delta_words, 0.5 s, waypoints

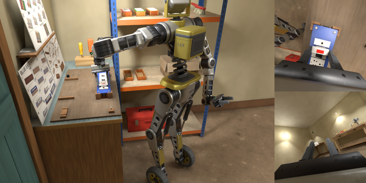R 610 723 1231, 43 -49 -76, -78 22 -59, 40. L -219 583 1216, 11 98 -16, -98 8 -17, 54. Base. Camera 1504, 0 47 88, 100 1 0

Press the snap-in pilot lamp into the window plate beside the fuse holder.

L left 3 down 3 away 1 tipaway 3 tipleft 2 close 10 B500500500
